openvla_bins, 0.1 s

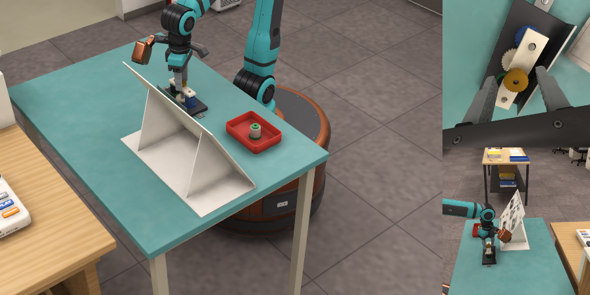R -127 -211 2014, 1 77 64, -25 62 -74, 50. Base. Camera 2012, -1 -77 -64

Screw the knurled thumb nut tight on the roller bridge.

128 124 124 128 127 127 123 128 128 128
